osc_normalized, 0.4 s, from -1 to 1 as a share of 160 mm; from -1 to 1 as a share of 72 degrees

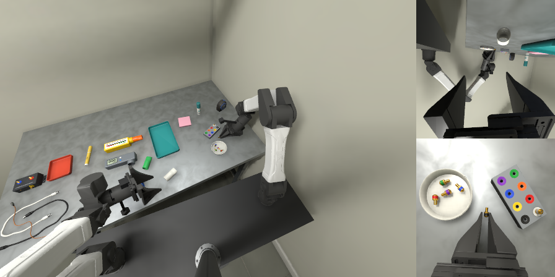R 447 -262 14, 4 48 -87, 100 -10 0, 12. L 259 127 104, 28 -91 -31, 91 36 -20, 75. Camera 21 -24 695, 53 -19 -83, -34 -94 0

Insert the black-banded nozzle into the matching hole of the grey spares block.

[0.008, 0.028, 0.000, 0.015, -0.003, 0.002, 0.92, 0.000, 0.000, 0.000, 0.000, 0.000, 0.000, -1.00]
